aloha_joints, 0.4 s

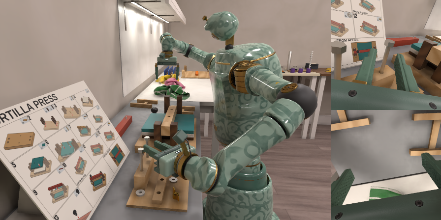R joints 130 66 -93 127 -112 125 117, 393 -279 181, 1 0 -100, 99 -14 1, 110. L joints 92 95 -112 82 -3 81 -147, 465 485 95, 64 -77 1, -77 -64 2, 30. Torso joints 228. Base. Camera 445 1116 397, -3 -96 -29, -100 3 -1
[1.604, 1.652, -1.947, 1.433, -0.046, 1.420, -2.567, 0.27, 2.276, 1.155, -1.624, 2.211, -1.958, 2.186, 2.033, 1.00, 0.228, 0.000, 0.000, 0.000]

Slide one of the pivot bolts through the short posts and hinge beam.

[1.591, 1.611, -1.949, 1.475, 0.020, 1.332, -2.580, 0.27, 2.277, 1.156, -1.624, 2.212, -1.958, 2.186, 2.033, 1.00, 0.228, 0.000, 0.000, 0.000]
